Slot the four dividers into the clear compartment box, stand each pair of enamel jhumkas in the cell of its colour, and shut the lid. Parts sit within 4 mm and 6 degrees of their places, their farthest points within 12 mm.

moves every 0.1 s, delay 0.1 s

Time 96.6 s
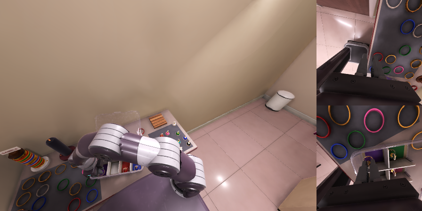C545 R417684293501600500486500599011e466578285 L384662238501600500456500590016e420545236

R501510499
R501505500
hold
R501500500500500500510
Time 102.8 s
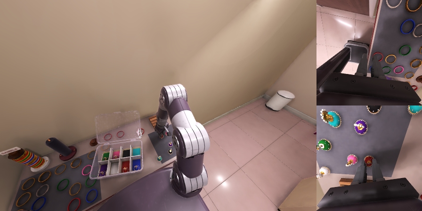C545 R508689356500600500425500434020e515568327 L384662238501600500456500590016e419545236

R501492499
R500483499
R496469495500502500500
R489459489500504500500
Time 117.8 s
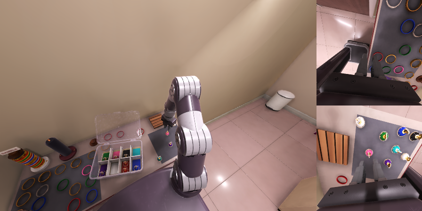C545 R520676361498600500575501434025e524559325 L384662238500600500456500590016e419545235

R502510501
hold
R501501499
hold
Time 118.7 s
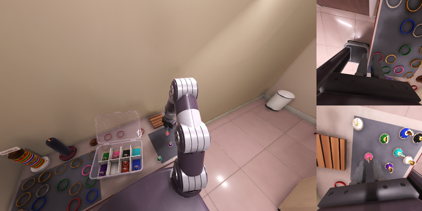C545 R520681361500600500574500433025e524562328 L384662238500600500456500590016e419545236

R501517500500501500500
R501515500
R501511499
R501506500
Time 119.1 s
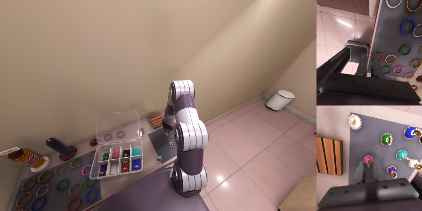C545 R521688361500600500574500432025e524566332 L384662238500600500456500590016e419545235

R500504499
hold
R500500500500500500476
hold
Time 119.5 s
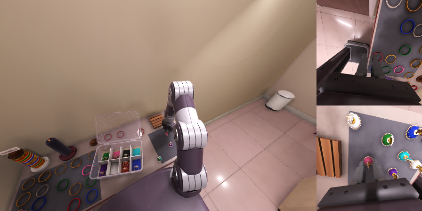C545 R520689361500600500574500432018e523568333 L384662238500600500456500590016e419545236

hold
hold
R501498499
R501493499
R500484498
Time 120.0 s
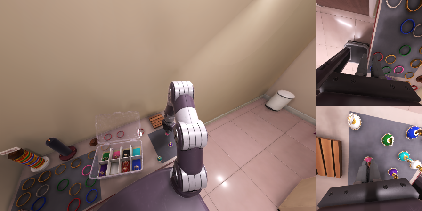C545 R521688361500600500574500432011e524567332 L384662238500600500456500590016e419545235

R498471497500503500500
R495462494500507500500
R487461487500517500500
R479466481499527500500
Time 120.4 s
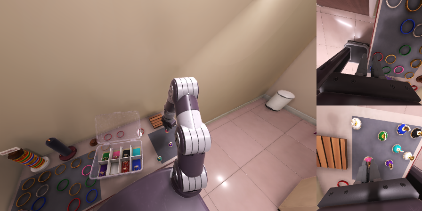C545 R517673359500600501564501423011e522556322 L384662238500600500456500590016e419545236

R474476477499534500500
R471485475499538501500
R469492473499540501500
R468497473499540501500
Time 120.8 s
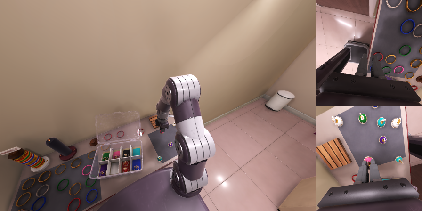C545 R505666349501600500513500401011e517550311 L384662238500600500456500590016e419545236

R468500473500540501500
R468500473500541501500
R468500474499542501500
R468500476499541502500
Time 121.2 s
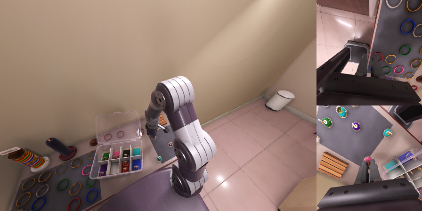C545 R491666338501600501454501411011e510549306 L384662238500600500456500590016e419545236

R467500478499542502500
R466500481499542501500
R465500483500543501500
R464500486500543501500
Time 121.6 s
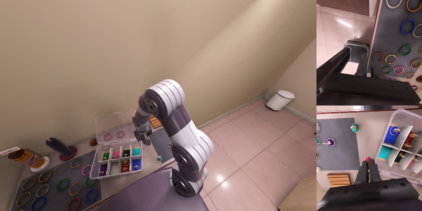C545 R476666329501600501410501457011e503550302 L384662238500600500456500590016e419545236

R464500489499543501500
R465499492499543501500
R463499495500543501500
R462500497501543501500
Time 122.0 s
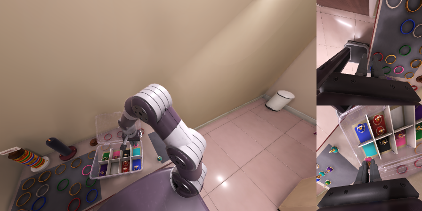C545 R460666326502600500402502520011e494553301 L384662238500600500456500590016e420545236

R463500498501543501500
R463499498500542501500
R465500498500541501500
R467500499501539501500
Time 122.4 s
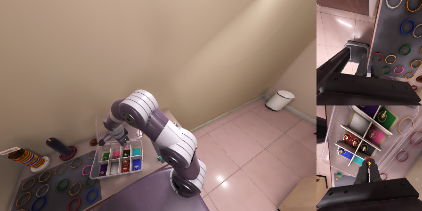C545 R444666325502600500434502575011e485559301 L384662238500600500456500590016e420545236

R471500499501534501500
R475499499500529501500
R481499499500523501500
R486499500500518501500
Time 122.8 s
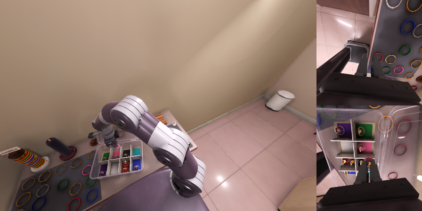C545 R432666325502600500473501596011e479563301 L384662238501600500456500590016e420545236

R491500500500512501500
R495499500501507501500
R499499499
hold
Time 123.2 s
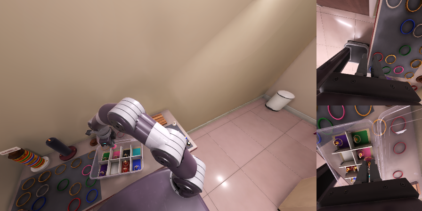C545 R429666325501600500485500599011e478565301 L384662238501600500456500590016e420545236

R501500500500500500500
hold
R501499500
hold
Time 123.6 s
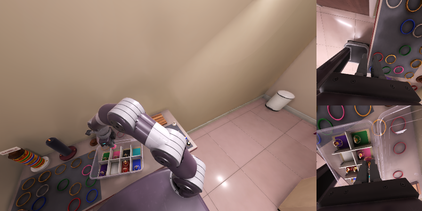C545 R429666325501600500485500599011e478565301 L384662238501600500456500590016e420545236

hold
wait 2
R501506499
R501515499
R501524499500500501500
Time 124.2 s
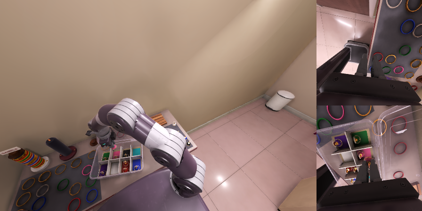C545 R429669325501600500485500599011e476567301 L384662238501600500456500590016e420545236

R501531499
R500531499500500501500
R501527499
R501521500
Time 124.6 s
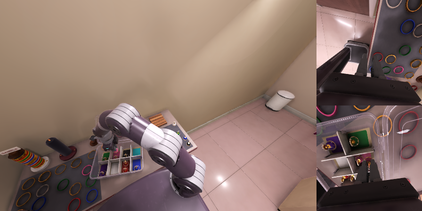C545 R429683325501600500485500599011e472574303 L384662238501600500456500590016e420545236

R501516500
R501510500
R502505499
R502502499
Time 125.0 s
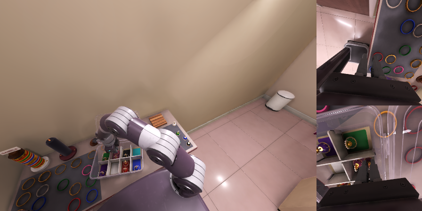C545 R429688325500600500485500599011e470578304 L384662238501600500456500590016e420545236

R501500499500500500510
R501500500500500500505
R501498500
R501492500
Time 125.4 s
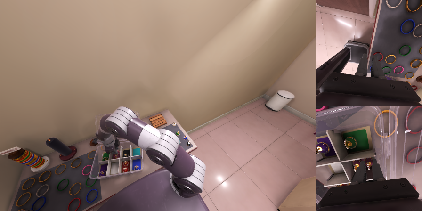C545 R429688325500600500485500599016e470578304 L384662238501600500456500590016e420545236

R501484499
R502472499
R503463500
R506468500500498500500
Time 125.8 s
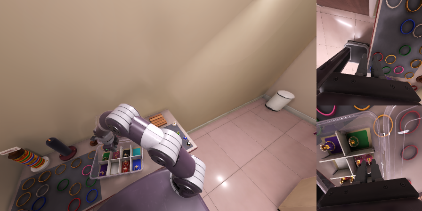C545 R429677325500600500485500599016e474570303 L384662238501600500456500590016e420545236

R511479501500495500500
R523489504500488500500
R536496506500482500500
R547499507500477500500
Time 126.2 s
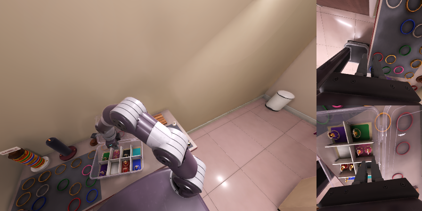C545 R439672327499600500469500595016e481563303 L384662238501600500456500590016e420545236

R553499508500473499500
R557500508500471499500
R557500508500471499514
R557500508500471499500e526486507 Le501500500
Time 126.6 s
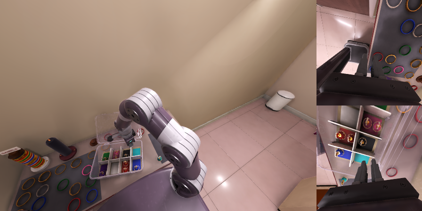C545 R462672330499600500432499573016e494556305 L384662238501600500456500590016e419545236

R556500509501471499500
R556500509501471499500
R557500509500471499500
R557500509500471499500
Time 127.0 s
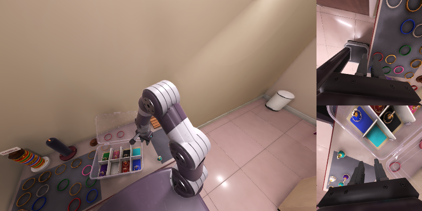C545 R486672334498600500407499537030e506552307 L384662238501600500456500590016e420545236

R556501509501472499500
R555502508501472498500
R551503507501474498500
R546505507501477499500
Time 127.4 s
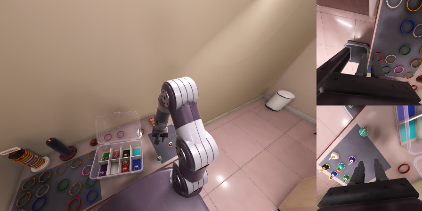C545 R509673337498600500400498496030e519551310 L384662238501600500456500590016e419545236

R540508506500480499500
R530510505500485498500
R521512504501490498500
R512511502501494499500
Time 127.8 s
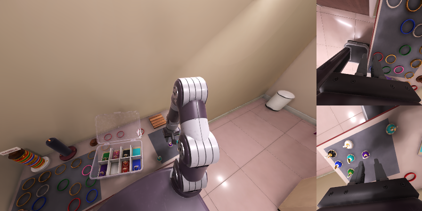C545 R523677339499600500404499472030e526554315 L384662238501600500456500590016e419545236

R506508501
hold
R501501500
hold
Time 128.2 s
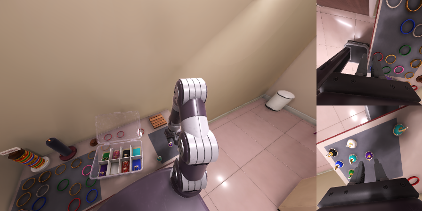C545 R524679339499600500405499470030e526555317 L384662238500600500456500590016e419545236

hold
hold
R500504500500499500500
R500510499
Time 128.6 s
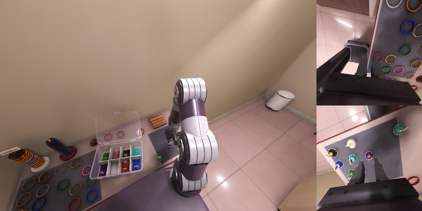C545 R524680339499600500405499470030e526556318 L384662238500600500456500590016e419545236

R501514499500499499500
R501517499500498499500
R500515500
R500511500500500500500
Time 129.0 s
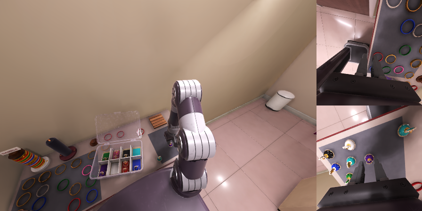C545 R524687339500600500405500468030e525561323 L384662238500600500456500590016e419545236

R501507499
R501504499
hold
R500500500500500500470
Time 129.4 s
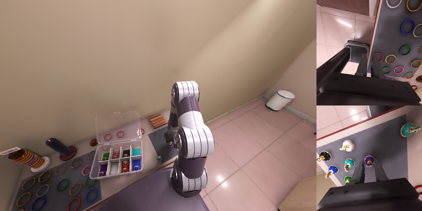C545 R524689339500600500405500468030e525563325 L384662238500600500456500590016e419545236

R500500500
hold
hold
R500499500
R500493499
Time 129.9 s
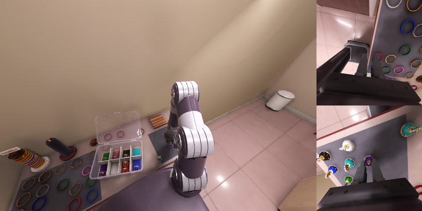C545 R524689339500600500405500468020e525563325 L384662238500600500456500590016e419545236

R500484499
R496472497
R489463495500501500500
R474461490
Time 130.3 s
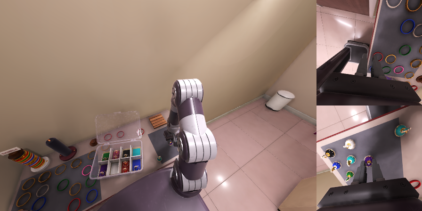C545 R522678338500600501405500469020e524554315 L384662238500600500456500590016e419545236

R459466484499502500500
R447476481499503501500
R441485480499502501500
R439493479499502501500
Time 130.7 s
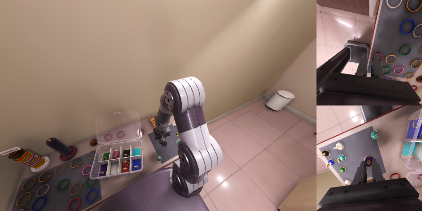C545 R500667331502600501404502472020e515547302 L384662238500600500456500590016e420545236

R438497478499503502500
R437499477499503502500
R437499477499503502500
R438500478499503502500
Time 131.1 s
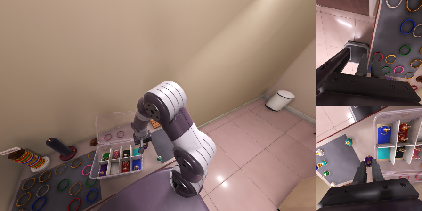C545 R473666322502600501403502476020e502550298 L384662238500600500456500590016e420545236

R438500477499503501500
R438499477499503501500
R438499478499503502500
R441500479499503502500
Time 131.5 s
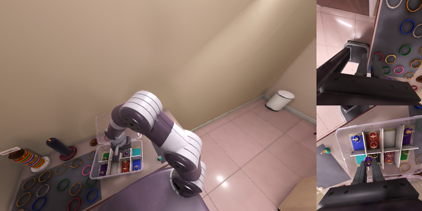C545 R446666313502600500402502481020e487556294 L384662238500600500456500590016e420545236

R445500480
R452499482500502501500
R459499485500502501500
R467500488
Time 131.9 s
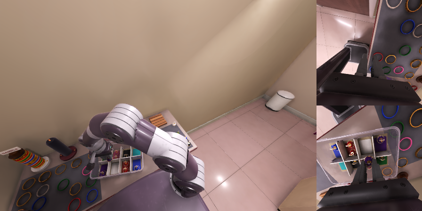C545 R425666305502600500401502484020e475564291 L384662238500600500456500590016e420545236

R475500491499501501500
R484500494
R491500496500501501500
R496499498
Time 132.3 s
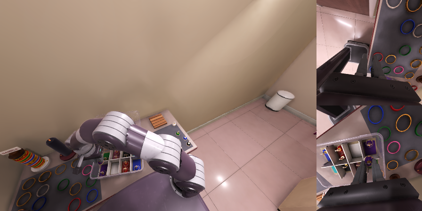C545 R416667303501600500401501485020e471568289 L385662238501600500456500590016e420545236

hold
hold
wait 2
R501506500
R501515499
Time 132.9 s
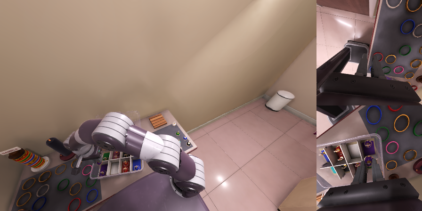C545 R416667302501600500401501485020e470569289 L384662238501600500456500590016e420545236

R500524499500500501500
R500531500
R501531500
R501527500
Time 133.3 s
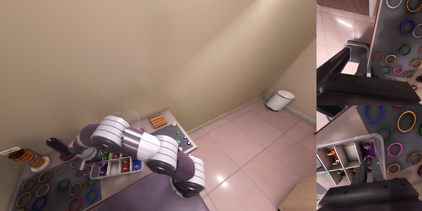C545 R416679302501600499401501485020e466575290 L384662238501600500456500590016e420545236

R501522500
R501516500
R502511499
R502505499
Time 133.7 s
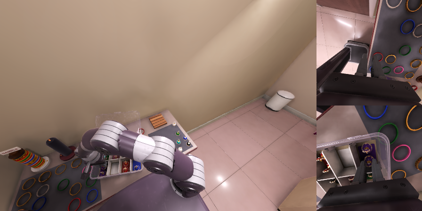C545 R416688302501600500401501486020e463581291 L384662238501600500456500590016e420545236

R501502500
R501500500500501500511
hold
hold
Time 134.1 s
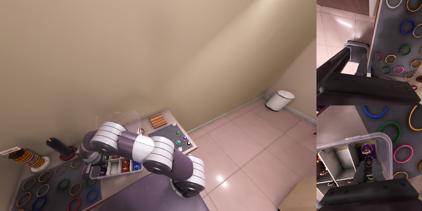C545 R416689302501600500401501486030e463581291 L384662238501600500456500590016e420545236

hold
R501498500 L502499501
R501493500 L504500506500502501500
R502486500 L506500513500505501500
R504474502 L511501524500509500500
